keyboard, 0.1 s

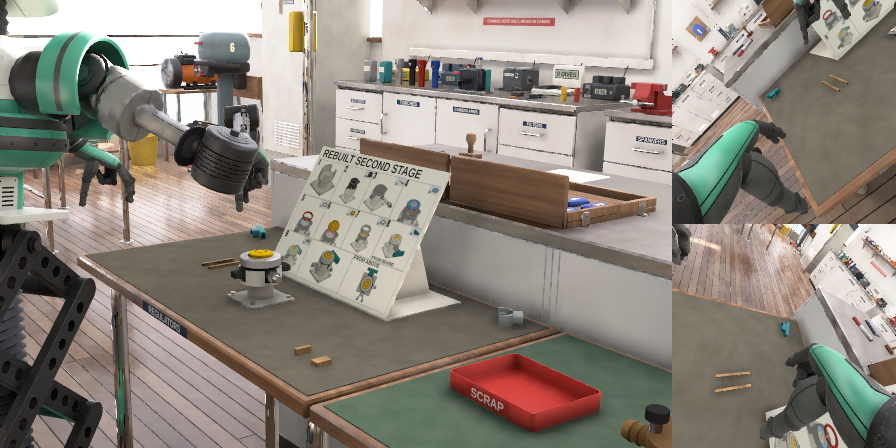R -201 393 1884, 1 100 -2, 4 2 100, 64, tips 15 -8 124, 15 98 126, 7 43 74, -10 40 66, -21 39 59. L -527 409 1976, -1 100 2, -88 0 -47, 92, tips 15 7 124, 24 -101 125, 6 -100 125, -10 -40 66, -21 -39 60. Base. Camera 545, 0 23 97, 100 -1 0

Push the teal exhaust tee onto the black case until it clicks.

R> d1 f4 w15 q1 x6 thumb 1 4 2 index 1 -4 2 middle 0 0 -1 little 0 0 -1
